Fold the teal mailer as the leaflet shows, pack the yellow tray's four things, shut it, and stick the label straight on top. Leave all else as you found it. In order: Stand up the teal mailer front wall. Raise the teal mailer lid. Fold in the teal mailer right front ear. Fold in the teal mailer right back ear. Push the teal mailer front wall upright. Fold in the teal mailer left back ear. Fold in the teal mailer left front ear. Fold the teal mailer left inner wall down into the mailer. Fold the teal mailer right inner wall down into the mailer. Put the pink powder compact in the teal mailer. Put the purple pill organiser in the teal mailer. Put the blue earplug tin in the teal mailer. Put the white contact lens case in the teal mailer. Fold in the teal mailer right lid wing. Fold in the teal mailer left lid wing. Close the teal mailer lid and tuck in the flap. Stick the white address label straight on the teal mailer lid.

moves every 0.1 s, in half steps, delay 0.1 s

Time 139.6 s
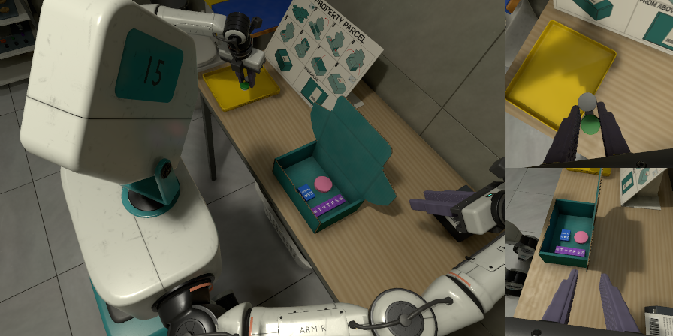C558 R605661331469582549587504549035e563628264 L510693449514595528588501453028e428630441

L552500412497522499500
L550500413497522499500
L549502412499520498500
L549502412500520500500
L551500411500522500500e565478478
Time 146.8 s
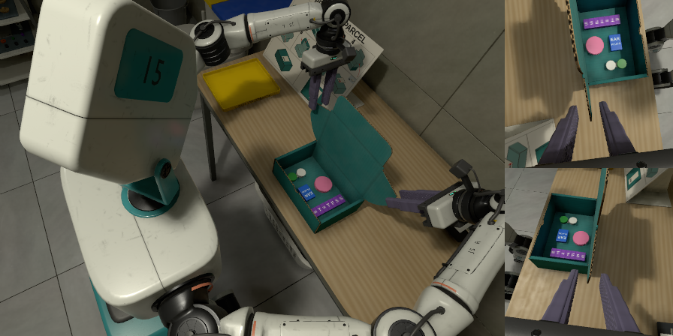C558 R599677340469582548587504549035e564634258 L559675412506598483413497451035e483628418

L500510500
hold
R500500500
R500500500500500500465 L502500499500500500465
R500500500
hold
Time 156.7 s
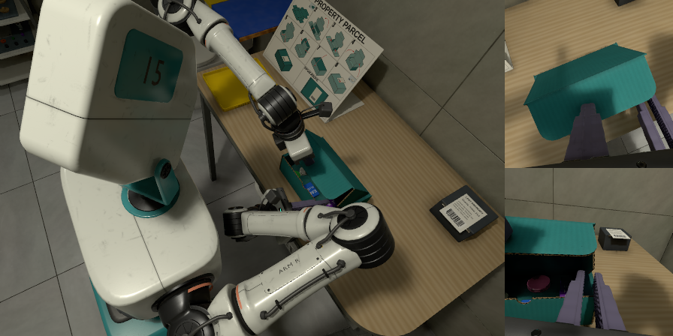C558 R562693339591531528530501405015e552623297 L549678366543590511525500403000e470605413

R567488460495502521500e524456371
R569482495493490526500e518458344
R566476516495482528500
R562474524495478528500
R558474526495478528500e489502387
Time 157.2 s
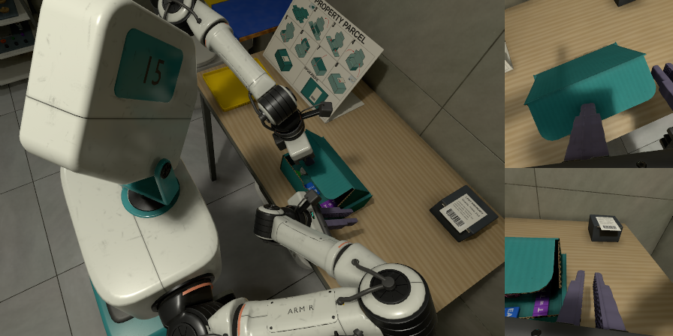C558 R579689333581552529533501406015e555612256 L549677366543590511525500403000e470604413

R558474529496478527500e496522408
R553482529499480527500e501532434
R546492532500482529500
R535498537503482529500
R527504540506484530500
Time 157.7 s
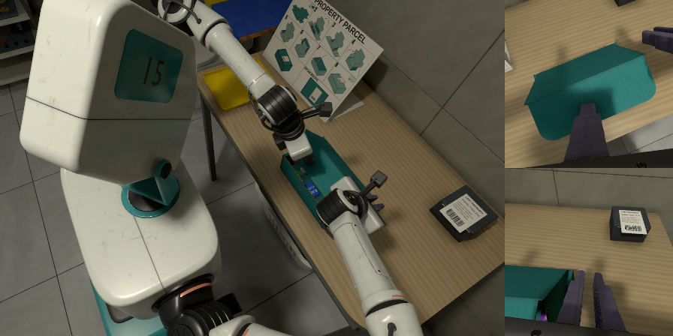C558 R593684341560570539547509412015e555616242 L549678366543590511525500403000e470605413

R525510541508486530500
R522510543508488530500
R521510542508488530500
R519510543508488530500
R521510542508488530500
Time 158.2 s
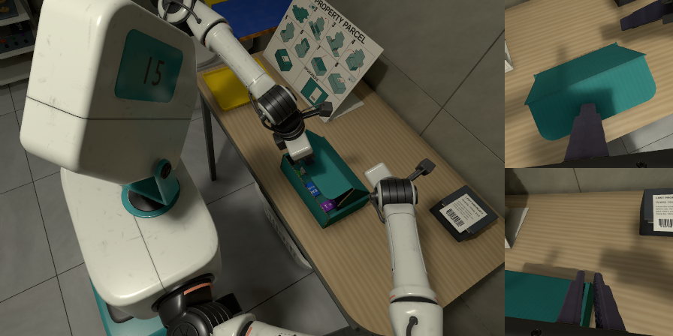C558 R599686352531580551552530420015e559623246 L549677366543590511525500403000e470605413

R517508539507488529500
R510506525504492517500
hold
R502498499502500499500
hold
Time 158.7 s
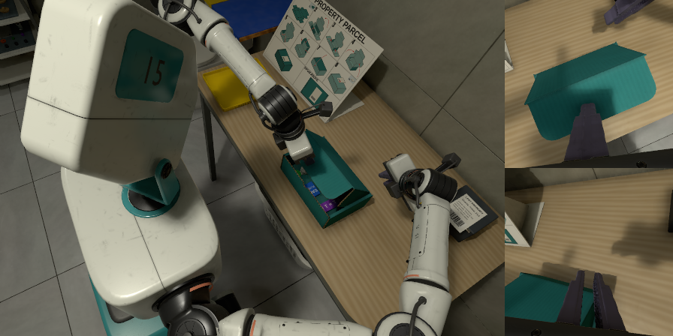C558 R603687360510582556551544426015e563630255 L549677366543590511525500403000e470605413

hold
R488524532494498509485
R477546563488496518500
R472554577485496520500
R474550573485496520500
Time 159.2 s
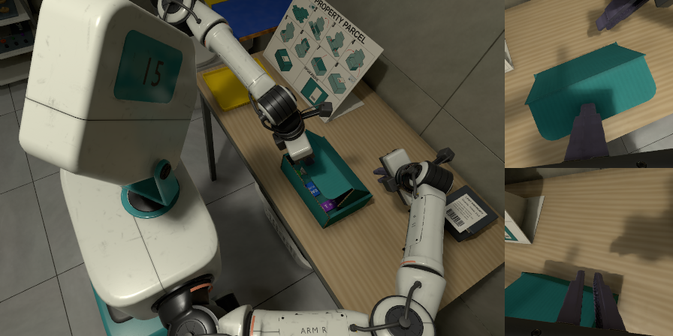C558 R600692367504585553550544425015e564633264 L549677366543590511525500403000e470605413

R475546567486496519500
R479544565490498517500
R472544552490498514500
R464548536492498513500
R466538518496500508500
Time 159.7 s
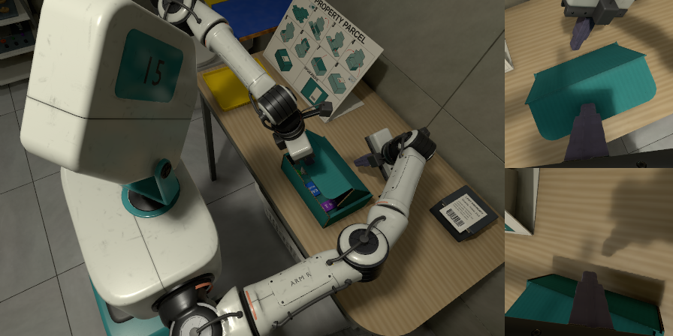C558 R592705385486590541545543421000e558643296 L549677366543590511525500403000e470605413

R472518497
R483502490
R494498494
hold
R500502500498500501500
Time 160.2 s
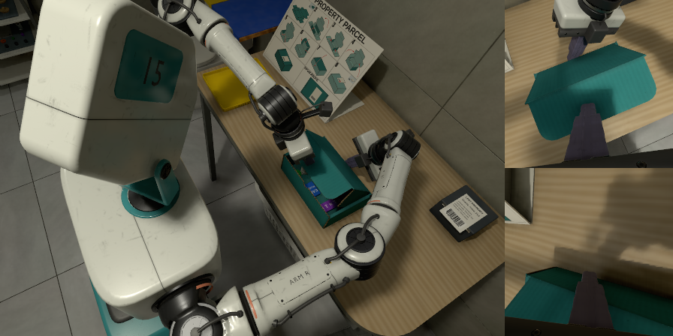C558 R586710386483590539543543421000e558644295 L549677366543590511525500403000e470605413

hold
R500500500
hold
L503512501
L503530501
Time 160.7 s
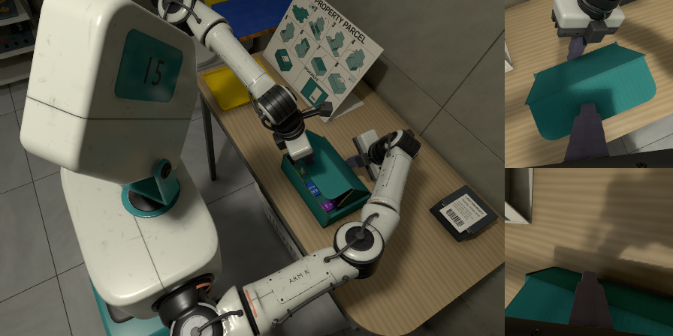C558 R585710386483591539543542420000e558645296 L549678366543590511525500403000e470605413

L503542501499502503500e512508499
L502546499
L503546501
L506546501
L506546501
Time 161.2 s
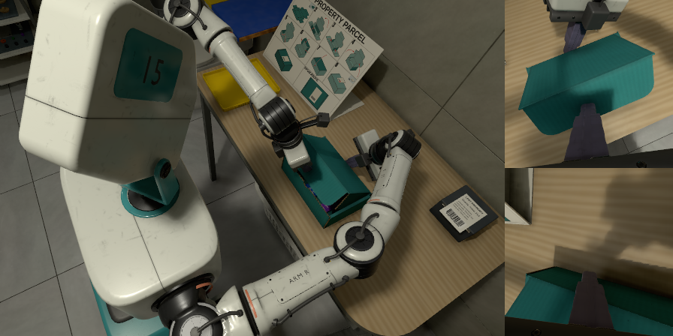C558 R586710386483591539543542420000e558644296 L549687366542590510524500403000e473607413

L503546501499500503500
L499544498
L495542496499500503500
L495530496
L499514498
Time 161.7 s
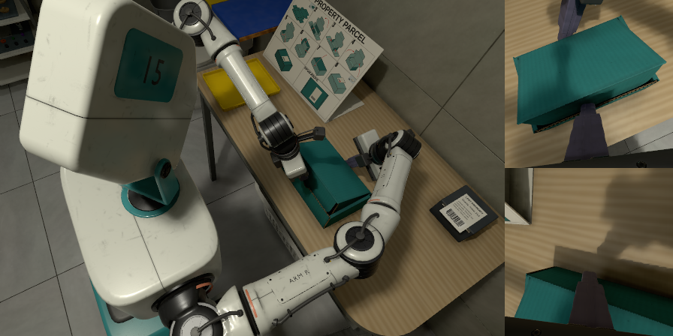C558 R586710386483591539543542420000e558644296 L548699366540591510524500403000e477612413

hold
L503502501
hold
R508476497 L495496496
R522438493 L481488489
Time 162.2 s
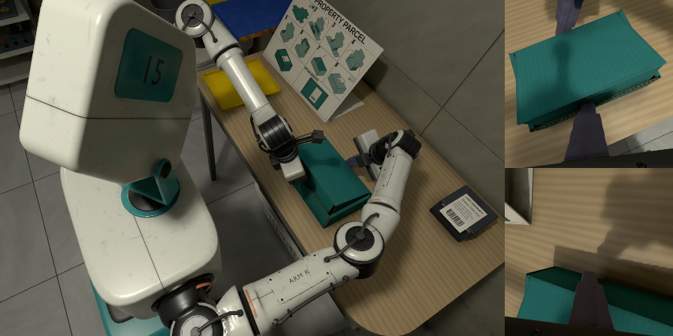C558 R586710386482591538543542420000e558644296 L548700365539591510524500403000e477612413

R537416483504502499500 L477462487
R543418474508508502500 L484434491e472468497
R548440460515514504500 L500428500e474472498
R550464449522520504500 L516440509e484484501
R550476445526522507500 L533466521
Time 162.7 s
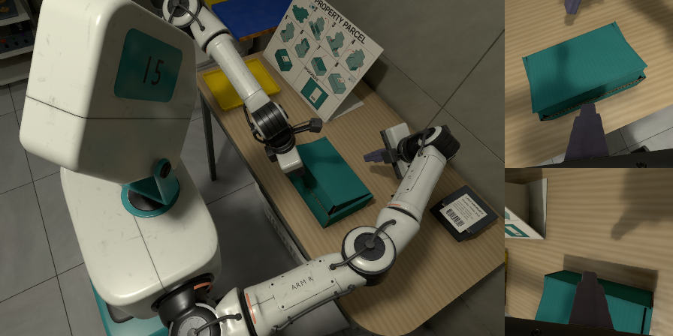C558 R597691378485587548536550421000e559638291 L545686364540591510524500403000e472606413

R549480443527522508500e521502392 L547492531
R549482443526522507500e514510399 L549510534
R549480443526524507500e507518403 L546518532
R548482442526524507500 L531530520
R549486443526522507500 L509544506
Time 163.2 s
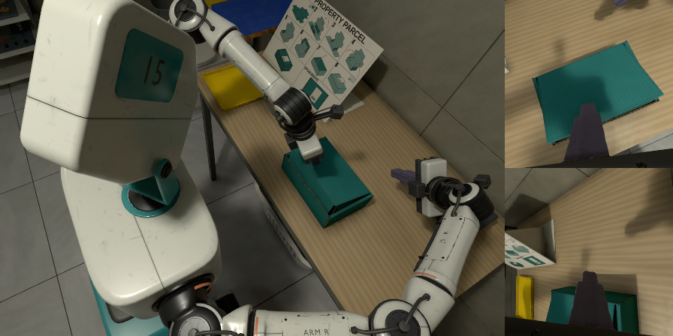C558 R612684361495569572513572432000e565641256 L557688372539592510524500403000e476611414

R550488442526522507500 L496552498
R551492439526522507500 L492554496
R549494440526522507500 L493548497
R550498442526522507500 L496538498
R552500441526524507500 L497524499
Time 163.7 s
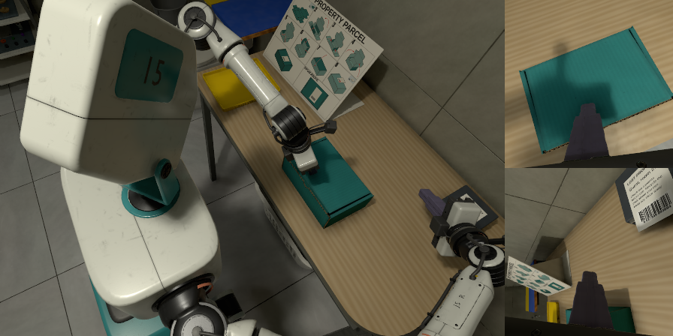C558 R625682346507550586497586450000e563648241 L556699371540591510524500403000e478615415

R552504438526524507500
R551504439527522504500
R551504439527522504500
R552504438526524507500
R551506437526524507500
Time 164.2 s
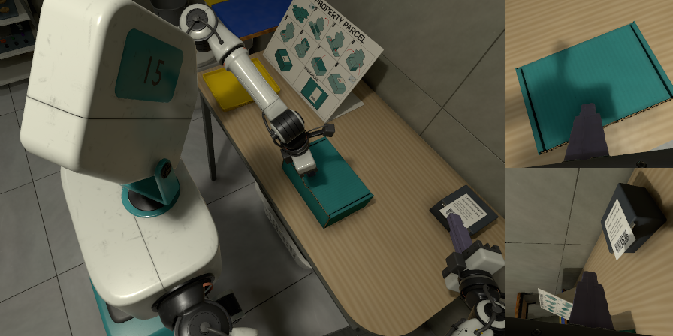C558 R640683329525529593483595475000e559658229 L556702371540591510524500403000e479616415

R536504454519516504500
R517502482508506502500
R503500498
hold
R500500500500500500532
R499520510502500499500 L504476507496502501500
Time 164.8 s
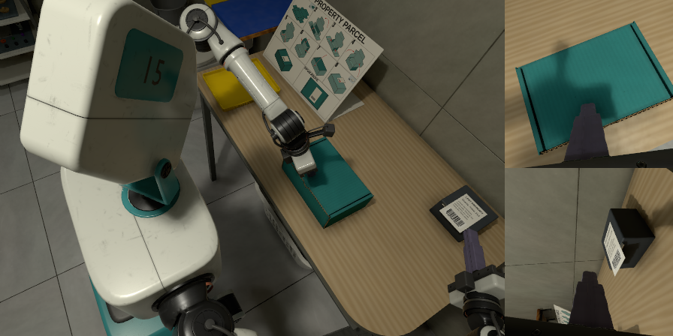C558 R646684321533519593479597488000e557663226 L556702371540591510524500403000e479616415

R499552520502500496500 L510440515491502501500
R499572527503500493500 L520434530482504502500
R500576529504500492500 L529454543471506503500
R503562529e507534536 L534472554465508505500
R510538529501500497500 L536474558463508503500
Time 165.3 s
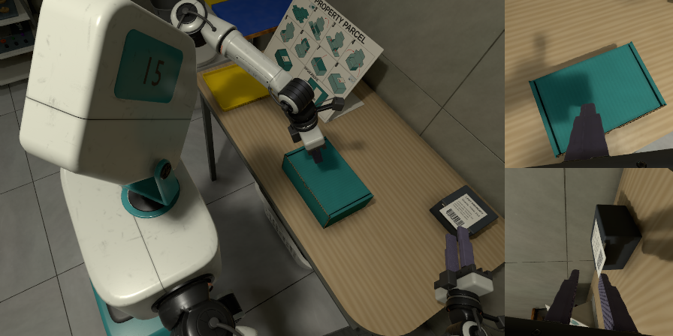C558 R646698326533515593483598490032e557673232 L560690377538592496521487403000e472618422

R516516528501500497500 L535472556465506502500
R517506529 L534472554465506502500
R519500528 L524480539474506501500
R518498527 L509492518
R512498518
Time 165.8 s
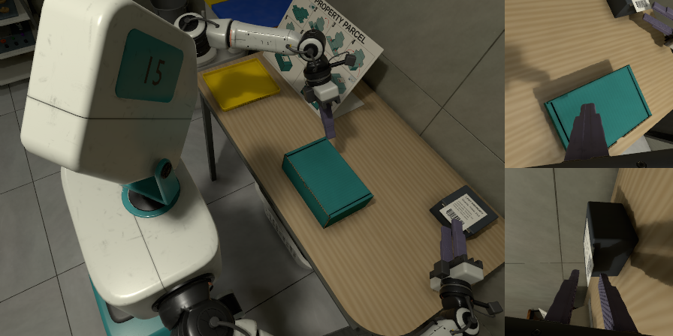C558 R650703335533514593484598491032e561675245 L569683393534586463516456412000e471632429

L502500499
R503502501
hold
hold
R500500500500500500468
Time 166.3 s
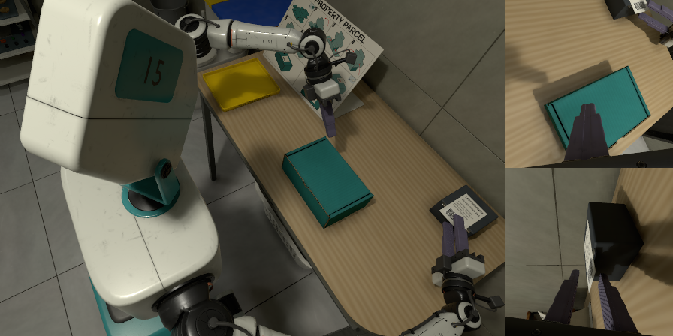C558 R652703337533514593484598491032e561675247 L569683392535587464516457411000e471632429

R500500500
hold
hold
hold
hold
hold
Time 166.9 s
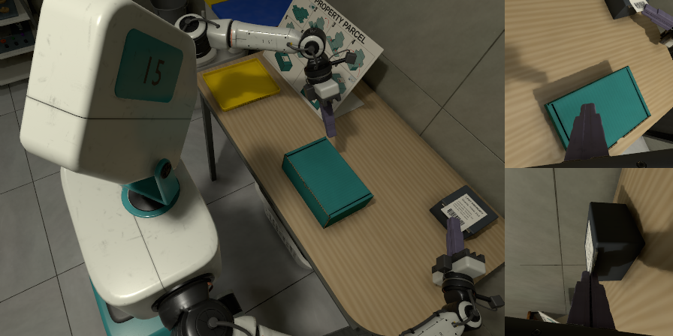C558 R652702337533514593484598491000e561675247 L569682392535587464516457411000e471631429

hold
R496482498
R493458497
R486434493
R472428495
R444448506
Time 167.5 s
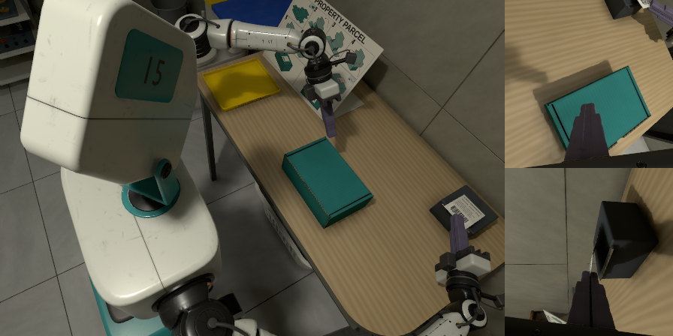C558 R649692336534514593484598491000e560669237 L569682392535587464516457411000e471632429

R418470521502500499500
R406490529
R404496533503500498500
R402498534
R402498534501498497500
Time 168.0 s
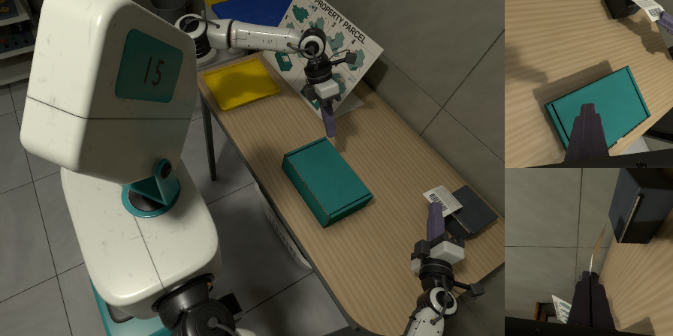C558 R626687342535513593485599492000e553668222 L569683392535586464516457411000e471632429

R402500534501498497500
R402500534
R404498533502498499500
R404500533502498496500
R404500533
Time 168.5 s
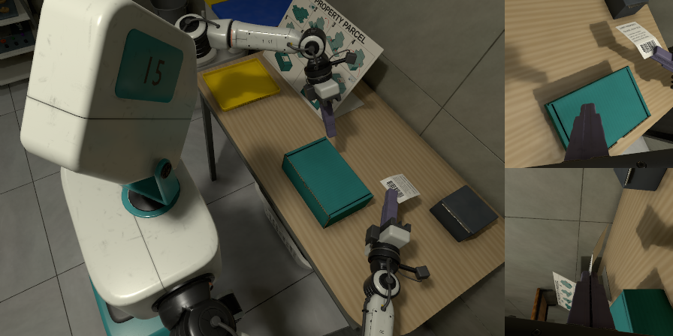C558 R602686350535511593487599493000e551669218 L569683392535587464516457411000e471632429

R404498533502500499500
R404500533502500499500
R406502532
R406500532501500497500
R412500530
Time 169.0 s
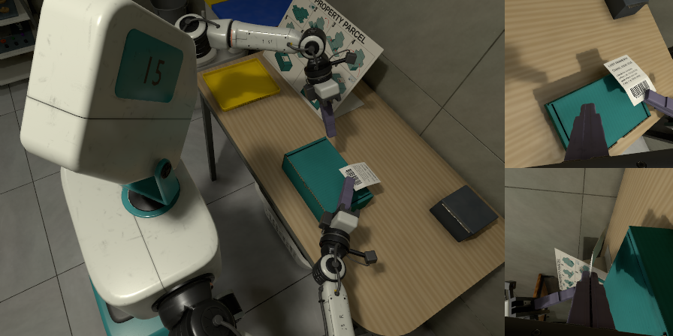C558 R575686359536510593489599494000e551674221 L569683392535587464516457411000e471632429

R446500520
R483500507
hold
hold
R500520500 L514512474
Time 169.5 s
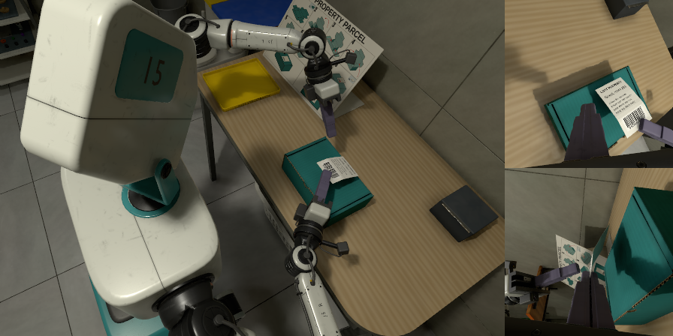C558 R562686363536509593490599494000e553678227 L569683392535587464516457411000e471631429

R499538498 L528524448e532498476
R499542496 L534530439
R498536497 L530526444500500500500
R493532497 L518518466
R495528496
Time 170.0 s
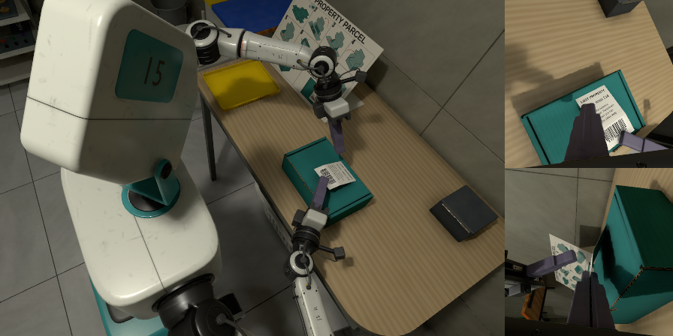C558 R562695363536509593490599494000e550683226 L575688380534587464516457411000e479632423

R496516498
hold
hold
hold
L509524477
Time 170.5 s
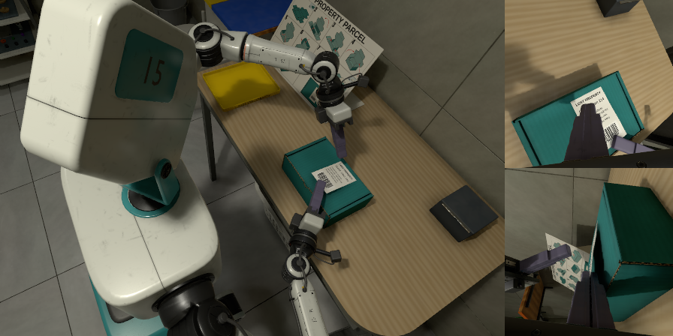C558 R561698362536509593490599494000e548686225 L576689379534587464516457411000e480632422

L518546459
L515548466
L508536483
R498496501 L503530493
R500494500 L502524499
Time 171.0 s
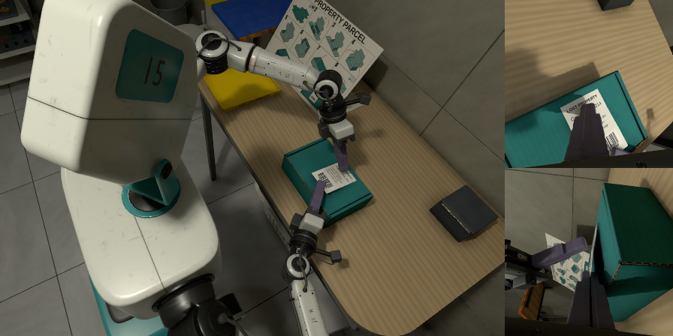C558 R561698362536509593490599494000e548685225 L579699372534587464516457411000e484637419

L500514500
R500498500 L500510500
hold
hold
R500500500502500499514
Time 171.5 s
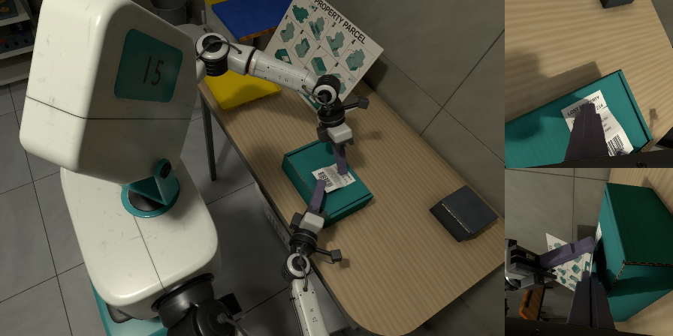C558 R561698362536509593490599494000e549685225 L579701372535586464516456411000e484638419

R500500500502500499509
hold
hold
hold
hold
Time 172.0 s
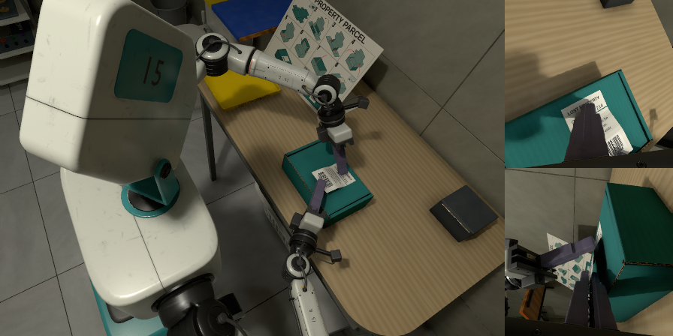C558 R561698362536508593490599495009e548685225 L579701372535586464516456411000e484638419

R501500497
R491500487
R481498472
R477496465
R482498469
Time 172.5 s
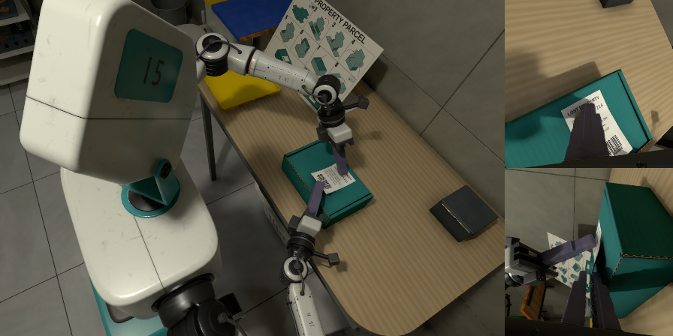C558 R559697359536508593490599495009e547685222 L579701372535586463516456411000e484638419

R491498482
hold
hold
R501502502
L498506501
L491492497
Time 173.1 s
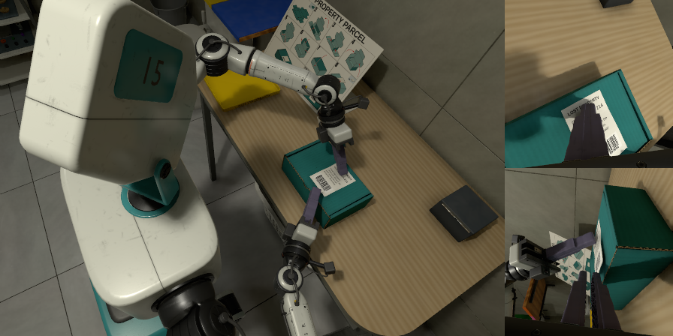C558 R556697355536508593490599495009e545683218 L579701372535586463516456411000e484638420

L479478490
L465482480
L457498479
L471518486
L491524494
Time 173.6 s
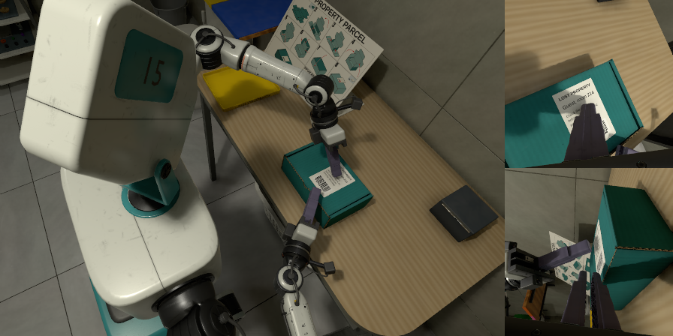C558 R556697355536508593490599495009e545683218 L572698368535587464516457411000e480634423

L499518498
L500508500
hold
L497504499
L489490495
L478476488
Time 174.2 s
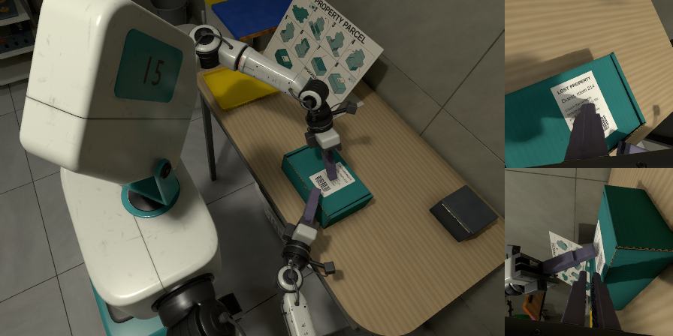C558 R556697355536508593490599495009e545683218 L571701367535586464516456411000e479635423

L465480480
L458500477
L471518486
L489528495e499504503
L499520498e503500498
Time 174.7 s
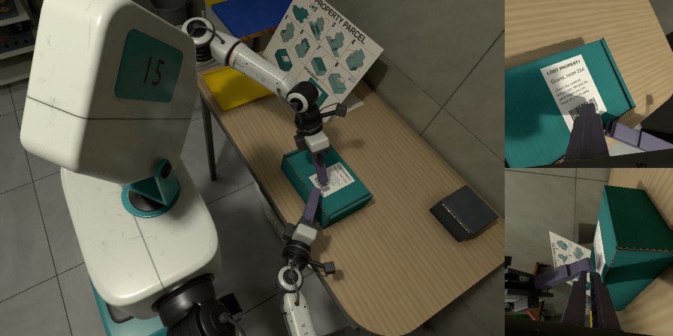C558 R556697355536508593490599495009e545683218 L562700363535587464516457411000e475632426

hold
hold
L500500500
L500470500
L500440500
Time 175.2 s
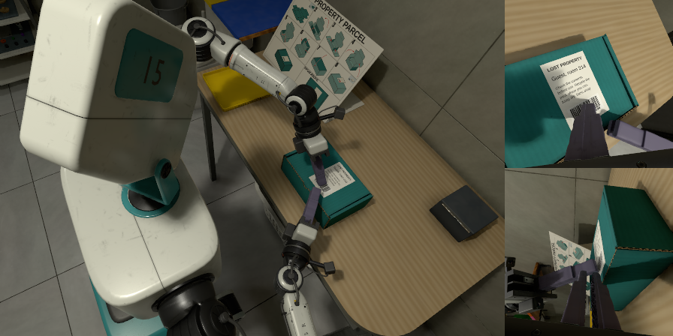C558 R556697355536508593490599495009e545683218 L562701363534587464516457411000e475632426

L500452500
L500484500
hold
hold
R496476498500500500531 L482478524500500500540
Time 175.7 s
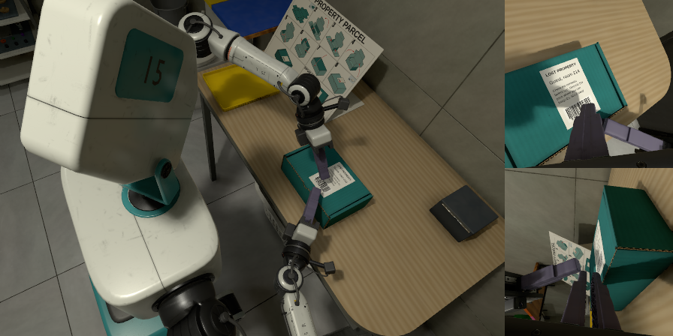C558 R556697355536508593490599495009e545683218 L562693363534587464516457411000e474628425

R492452496 L463456549500500500540
R488442496 L454448560500500500540
R489448495 L454450560500500500540
R495470496 L455452559498500501540
L457450558501502502533
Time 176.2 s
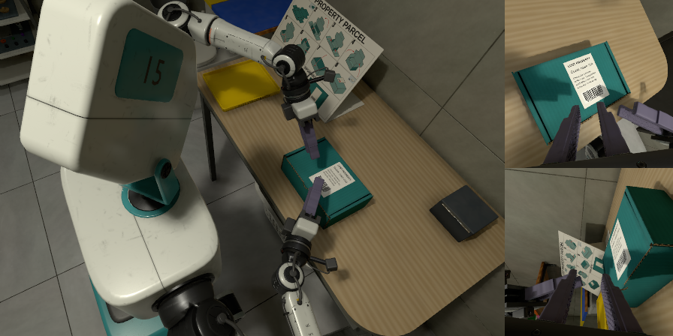C558 R554685353536509593490599495040e547678218 L552681377535586464516456411038e462626432

L457452558501502502500
R500500500 L459454554
L475472534
hold
hold
